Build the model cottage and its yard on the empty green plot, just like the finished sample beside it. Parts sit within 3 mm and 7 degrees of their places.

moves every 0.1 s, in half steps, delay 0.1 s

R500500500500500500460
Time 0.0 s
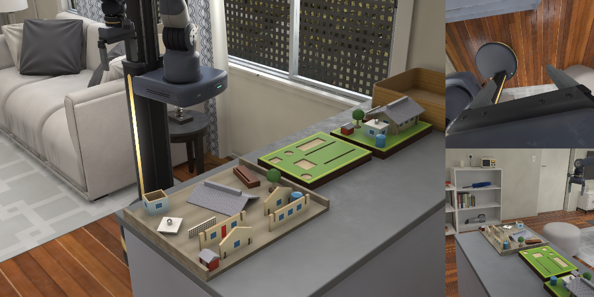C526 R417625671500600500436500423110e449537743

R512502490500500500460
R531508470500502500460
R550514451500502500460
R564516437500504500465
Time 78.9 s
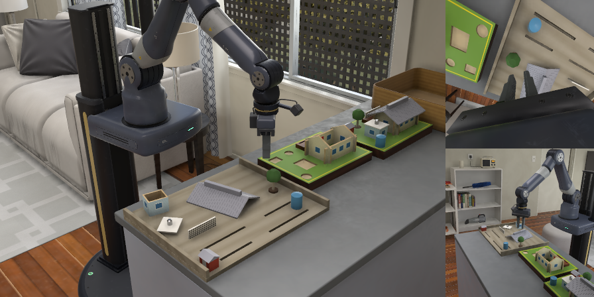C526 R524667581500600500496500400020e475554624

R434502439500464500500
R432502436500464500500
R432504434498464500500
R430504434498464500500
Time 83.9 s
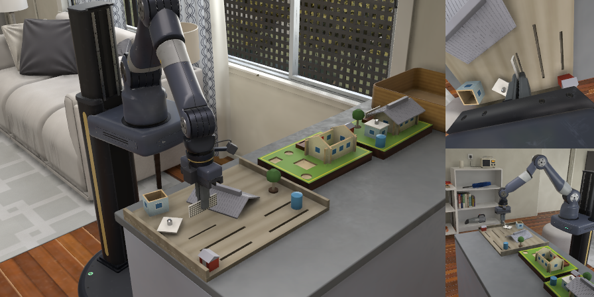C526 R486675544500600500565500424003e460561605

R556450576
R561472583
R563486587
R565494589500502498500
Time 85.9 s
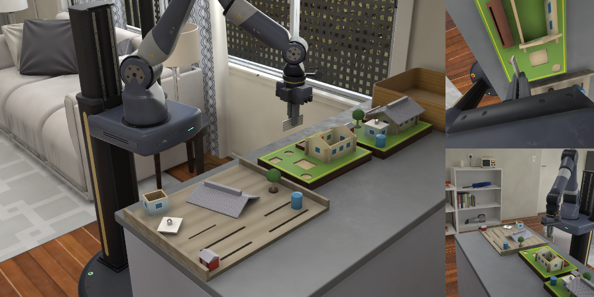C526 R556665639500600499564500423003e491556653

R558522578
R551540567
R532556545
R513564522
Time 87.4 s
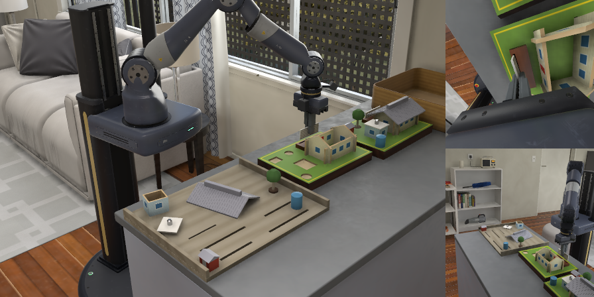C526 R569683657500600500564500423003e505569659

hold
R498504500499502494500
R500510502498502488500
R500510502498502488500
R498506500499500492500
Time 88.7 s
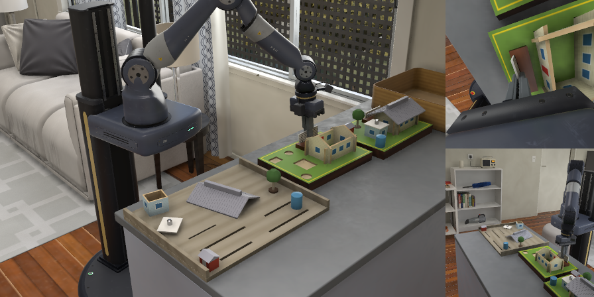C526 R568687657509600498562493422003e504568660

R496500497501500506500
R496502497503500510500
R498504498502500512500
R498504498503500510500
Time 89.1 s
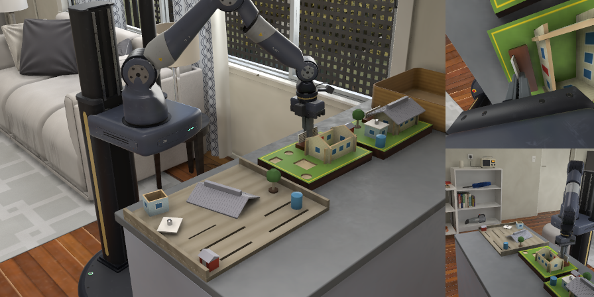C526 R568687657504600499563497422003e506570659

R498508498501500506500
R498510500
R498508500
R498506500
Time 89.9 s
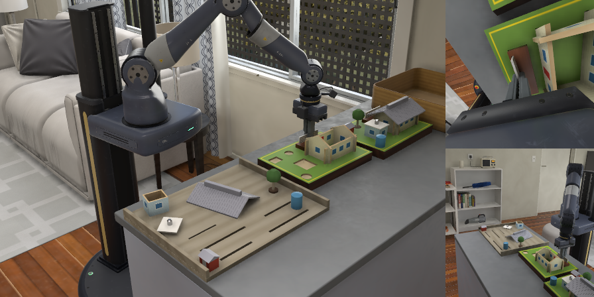C526 R568690657500600500563500422003e508572659

hold
hold
R498498498
R498492500
R498476500
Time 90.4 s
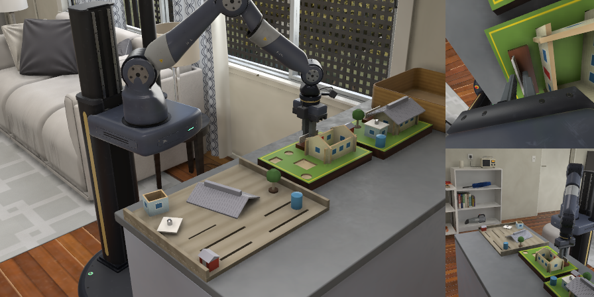C526 R568690657500600500563500422016e507572659

R498456500
R489438492
R474422482500502500500
R454426468
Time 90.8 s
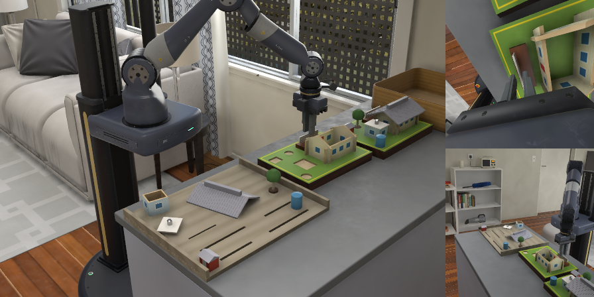C526 R567679656500600500563500422016e501564658

R436448453500504500500
R421472443
R416486438500504500500
R414494438
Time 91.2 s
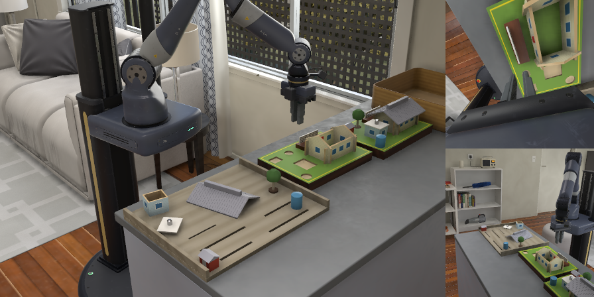C526 R553670645501600500561500420016e489554653

R414496438500504502500
R416496438500504502500
R416496438498504500500
R414496438498504500500
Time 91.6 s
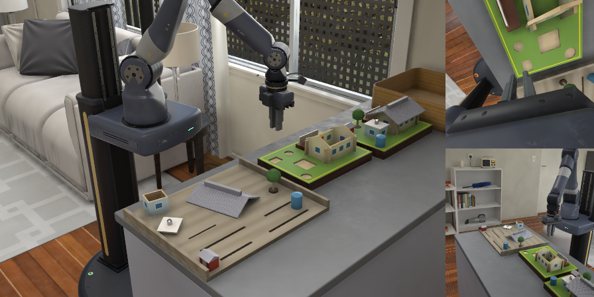C526 R534669631500600500558500419016e478548647

R414496438500504502500
R416496438500504502500
R416498438500504500500
R414500438500506500500
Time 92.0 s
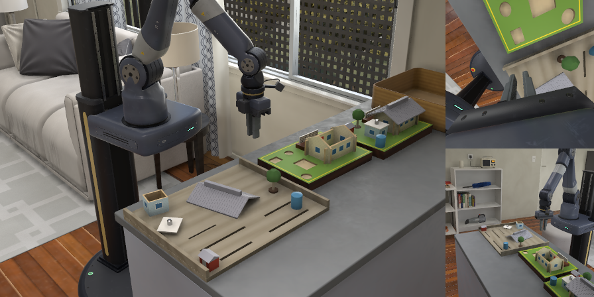C526 R516668618500600500556500417016e468544642

R418500438
R418500438498504502500
R414500438498506502500
R414500438
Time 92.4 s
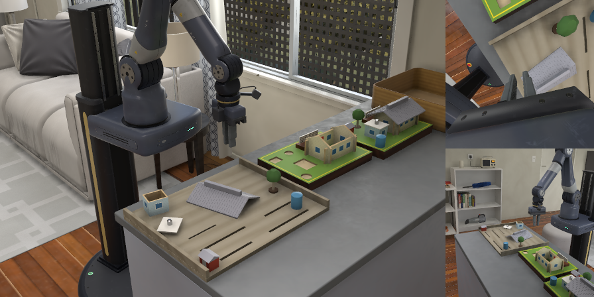C526 R498669604500600500553500415016e459542637

R416502438500504500500
R418504438500504500500
R416504438500504502500
R416504436498504502500
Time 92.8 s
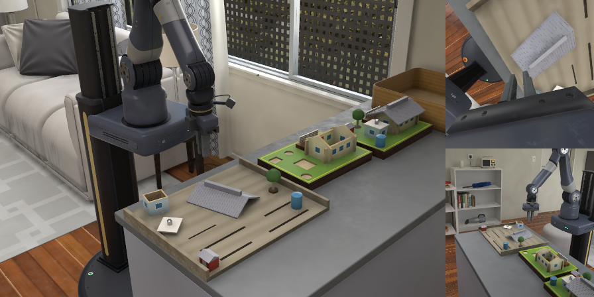C526 R479669590501600501550500413016e452542631

R416506436498504502500
R418516438500504502500
R423528441
R434538451500502500500
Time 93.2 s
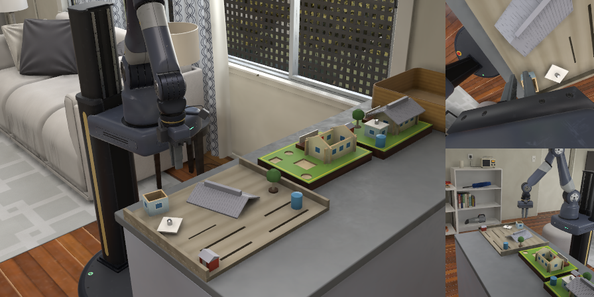C526 R461672577500600500547500412016e445545622

R447544461
R463542473498502502500
R476534483
R487522490
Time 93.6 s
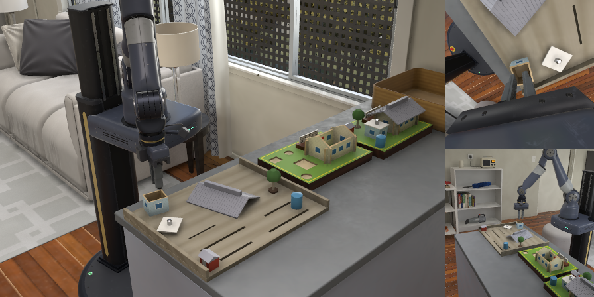C526 R451681569500600500546500411016e443551612

hold
R500502500
hold
hold
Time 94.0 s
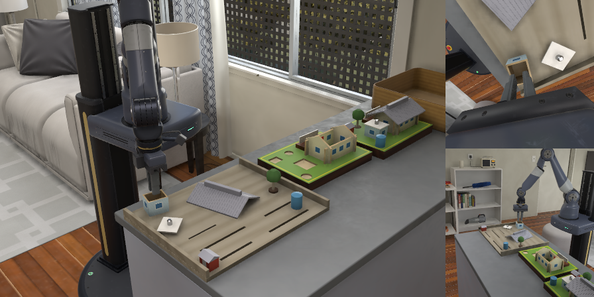C526 R450683568500600500546500411016e442552610

hold
hold
R502500502
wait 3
R500498500500500500540
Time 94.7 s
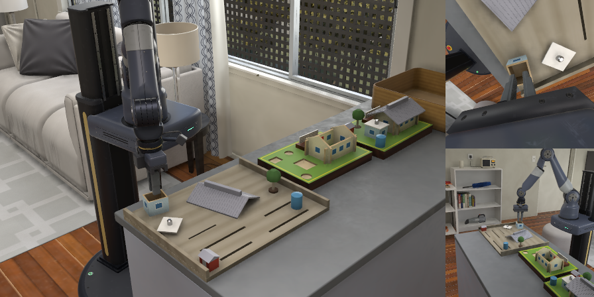C526 R450683568500600500546500411016e443552610

R500498500500500500540
R500500502500500500540
R500500502500500500534
hold
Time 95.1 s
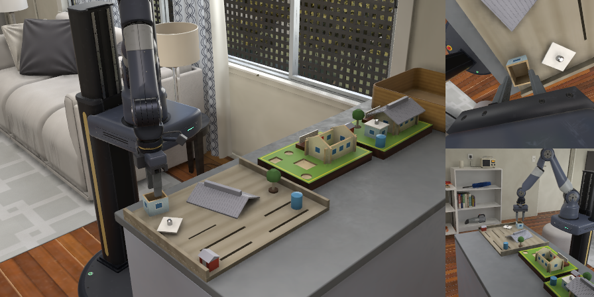C526 R450683568500600500546500411048e443552610

hold
hold
hold
R500508500
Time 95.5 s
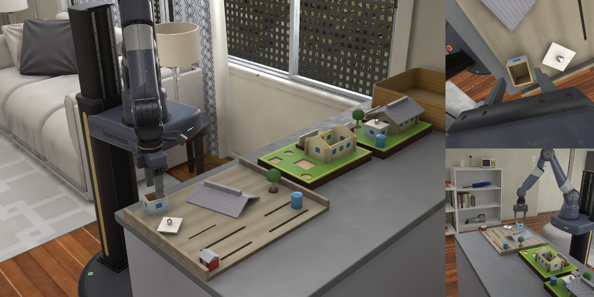C526 R450683568500600500546500411064e443552610

R500526500
R500536498
R500536498500502498500
R500530500
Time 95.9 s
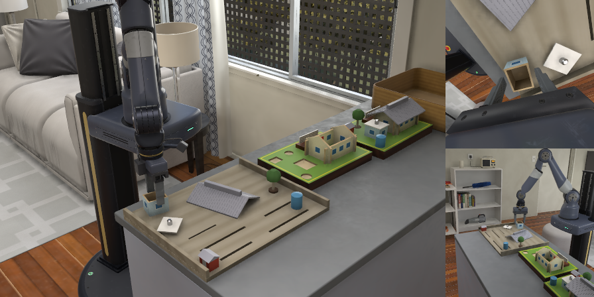C526 R451690568500600500546500411064e443556605

R498522502500500500500
R500512502
R500504502
hold
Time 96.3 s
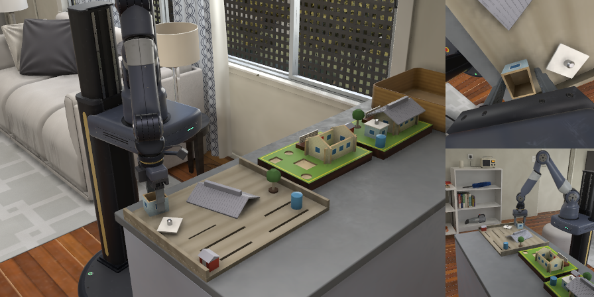C526 R450693568500600500546500411064e444558603

hold
R500500500500500500472
hold
hold
R500498502
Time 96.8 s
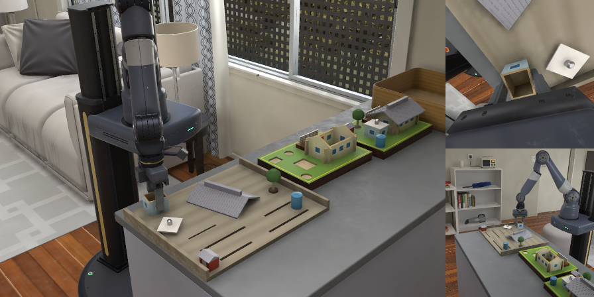C526 R450693568500600500546500411048e444558603

hold
hold
R500486500
R500460500
R504432503500504500500
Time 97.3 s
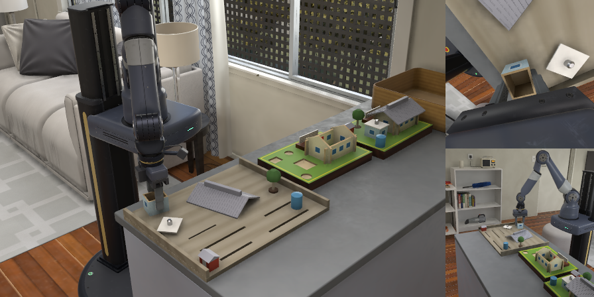C526 R451691568500600500546500411047e443556605

R511412508500514500500
R526406514500522500500
R547414523500524500500
R568432531500528500500
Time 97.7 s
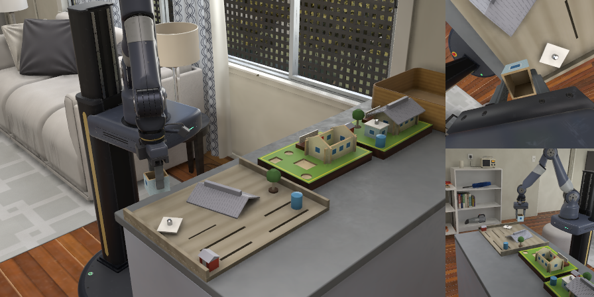C526 R455672570500600500535500406047e444545622

R583456540500530500500
R593474545502530498500
R599488546502532498500
R599494546500534498500
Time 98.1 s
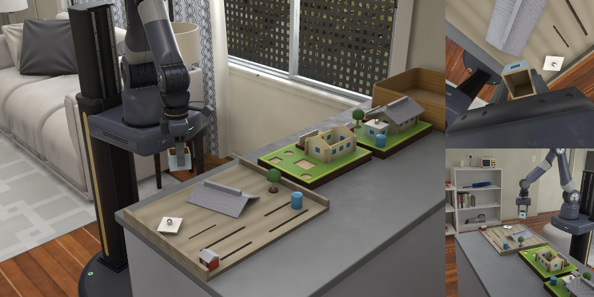C526 R474663579500600500513500401047e450542630

R597498545500534498500
R599498546500536498500
R597498543500536500500
R599500546500536500500
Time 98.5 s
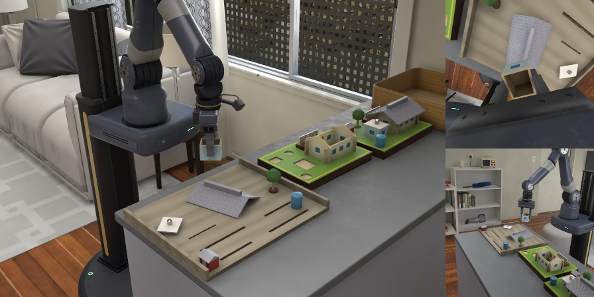C526 R495663589500600500486500401047e459543634

R599502546500536498500
R599502546500536498500
R599502546500536498500
R599502546500534498500
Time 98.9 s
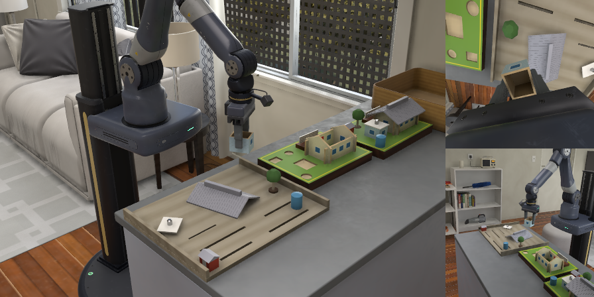C526 R517663599500600499460499408047e470546637

R599502546502534498500
R597502545502532500500
R597504545500530500500
R597504545500530498500
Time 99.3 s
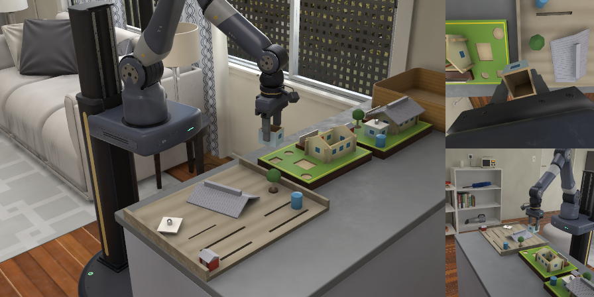C526 R539663610499600500438499421047e482552639

R595504545500528498500
R581520539500522498500
R557552526500516498500
R532572514500510498500
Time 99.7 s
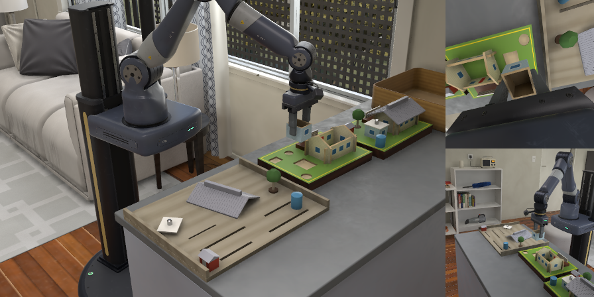C526 R558667619499600500425499434047e494561641

R513576506
R500566500
R496548499
R496526499
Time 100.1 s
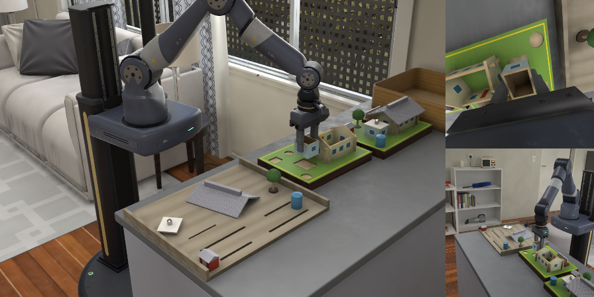C526 R561683620500600500423500436047e501569640

R496510499
hold
hold
hold
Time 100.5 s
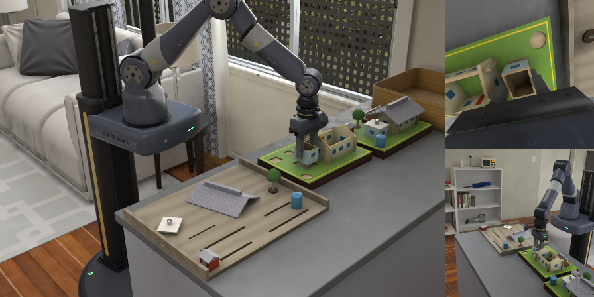C526 R561685620500600500423500436047e502570640

hold
hold
R496496499
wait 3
R496506497496502499500
R497512496492502501500
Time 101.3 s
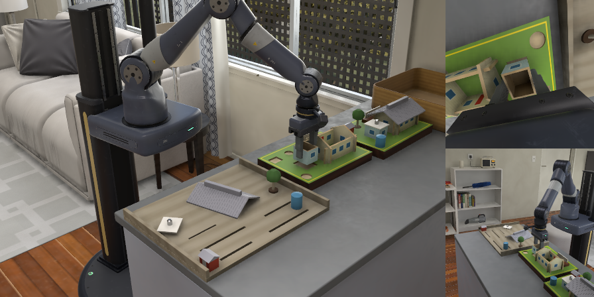C526 R561685620500600499423500437047e502570640

R497510496490500501500
R498508498492500501500
R498506500
R498506502498500500500
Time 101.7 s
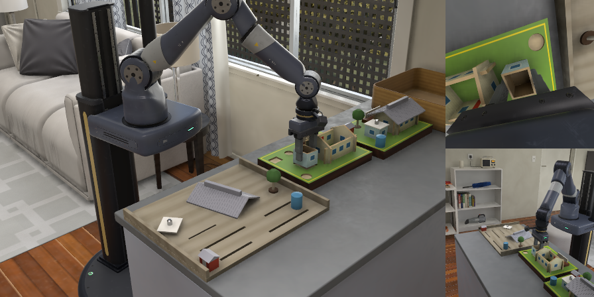C526 R561688619499600493422495437047e503571641

R498502502
R497500504
R499500506
R499500506502500500500
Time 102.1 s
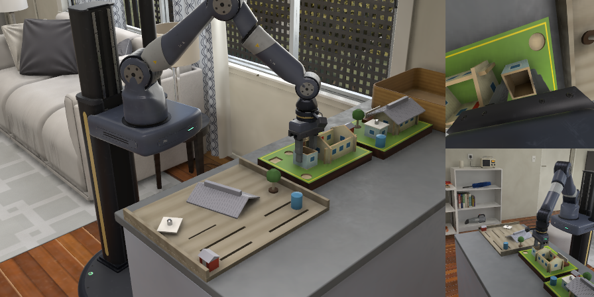C526 R561689620499600493422495437047e503571641

R498500502504500499500
R498500502508500497500
R496502499508500497500
R496502497508500499500
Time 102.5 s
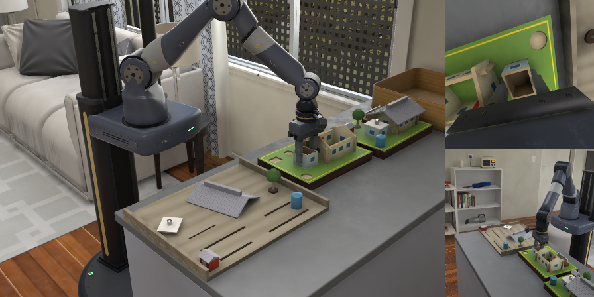C526 R561689620500600496422498437047e503571640

R496504497
R496506497502500500500
hold
hold
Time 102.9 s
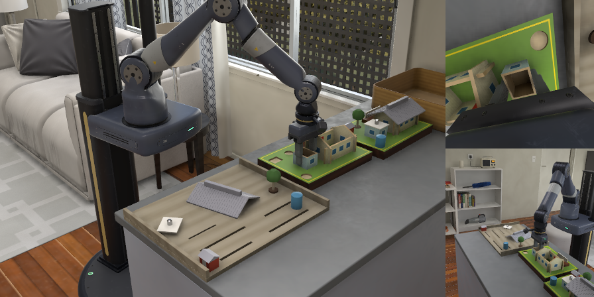C526 R561690620500600500422500437047e503572639

R498498500
hold
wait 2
R498498500500500500515
hold
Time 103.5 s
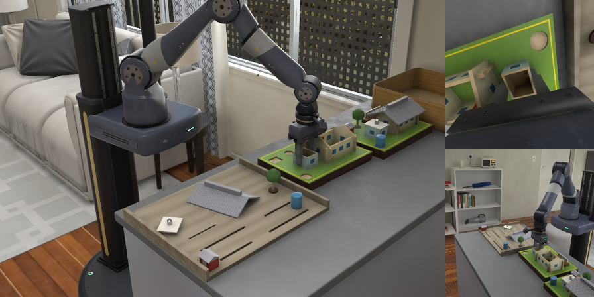C526 R561690620500600500422500437047e503572639

hold
hold
hold
R496492499
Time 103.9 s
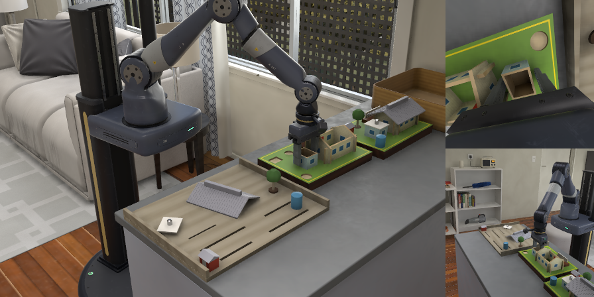C526 R561690620500600500422500437062e503572639

R496480499
R498458500
R498436500
R496412497
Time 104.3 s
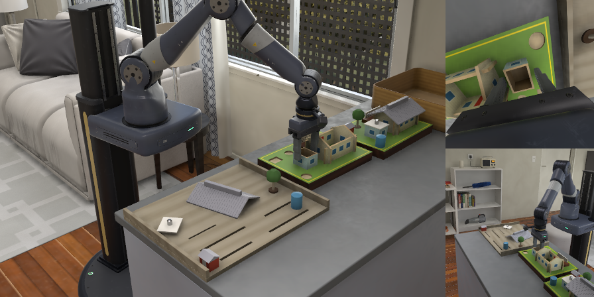C526 R561682620500600500422500437062e500568640

R482408487
R452434467500502500500
R426462448
R416484438
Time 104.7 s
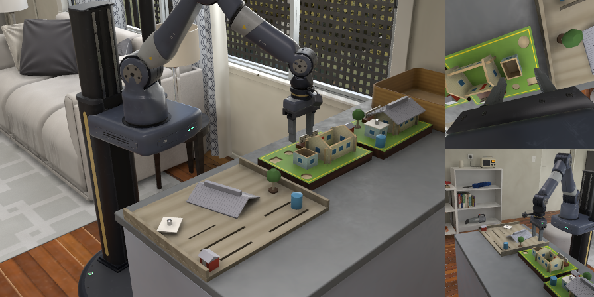C526 R552667613501600500422500438062e489558639

R410494435500502500500
R408498435
R408498435
R410498435500502500500
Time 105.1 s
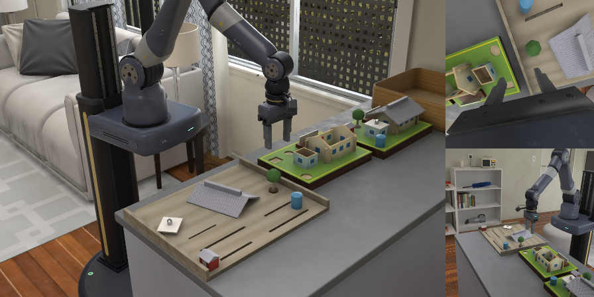C526 R532667599501600500421501438062e479552633

R408498435
R412500436500502502500
R412500436
R410502435500502502500
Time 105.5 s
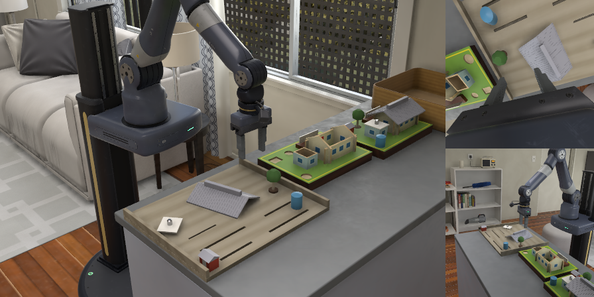C526 R513667584500600500420501440062e469550627

R410502435
R412504436498502500500
R410504435498502500500
R412506438
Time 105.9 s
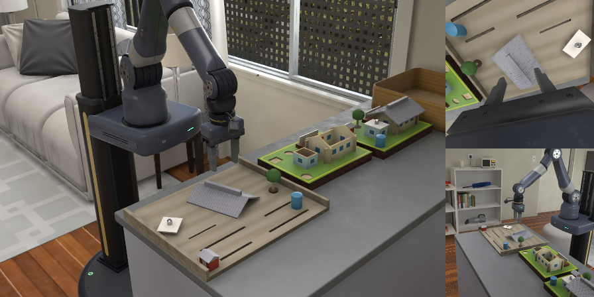C526 R494668569501600500419501441062e460550620

R410508435500502502500
R412514438500504502500
R417524440
R423542443
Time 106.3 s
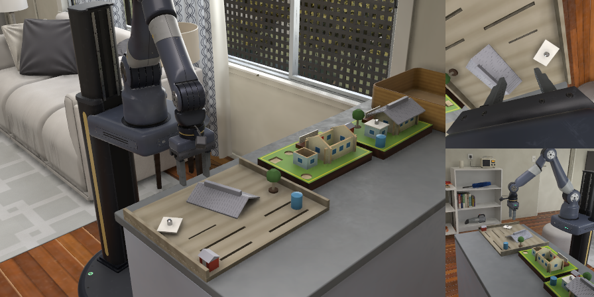C526 R474671555500600500418500442062e453553611

R434554453
R450560467500502500500
R467556477
R480546485
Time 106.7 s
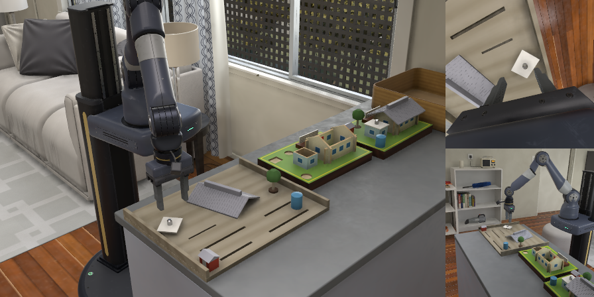C526 R463684547501600501418501443062e449562600

R489528492
R494512497
hold
R500498502
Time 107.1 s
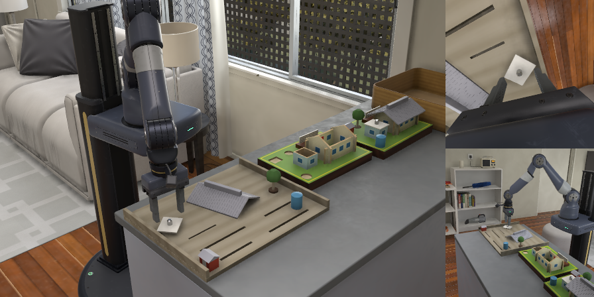C526 R461688545500600500418500443062e449564597

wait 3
R502500502
hold
hold
R500498502
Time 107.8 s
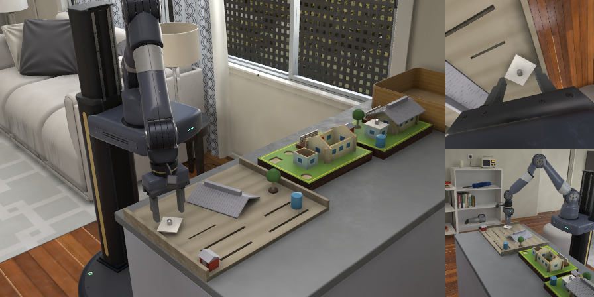C526 R462688546500600500418500443062e449564597

hold
R500500502498500500467
R500510502
R500520500
R500524500
R500522502
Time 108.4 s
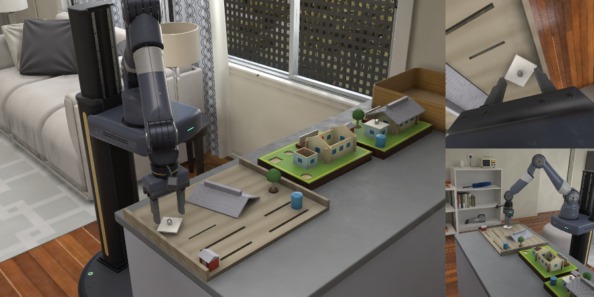C526 R462691546500600500418500443062e449566596

R498516502
R498512502
R500508500
hold
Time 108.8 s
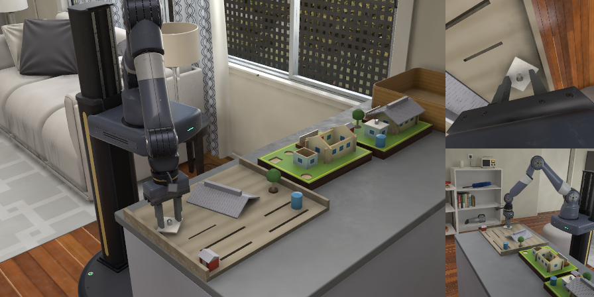C526 R462695546500600500418500443032e450568594

R500500502
hold
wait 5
R500502500500500500471
hold
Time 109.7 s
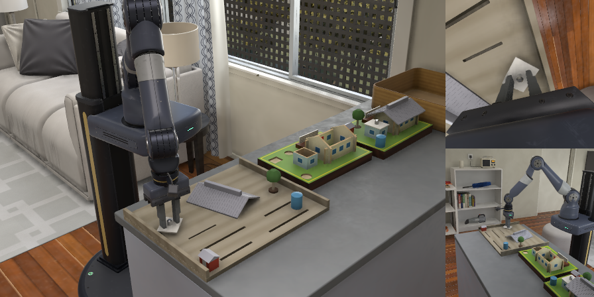C526 R462695546500600500418500443026e450568594

hold
hold
hold
hold
R498492502
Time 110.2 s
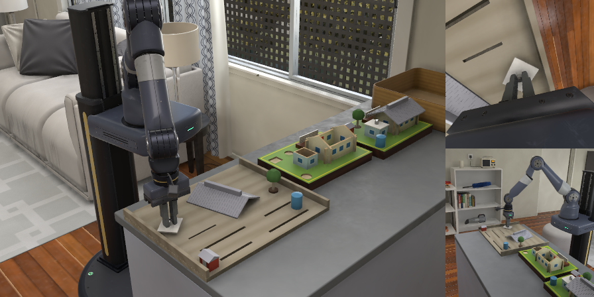C526 R462695546500600500418500443012e450568594

R498470502
R502442502500498500500
R509418507500492500500
R518408515500488500500
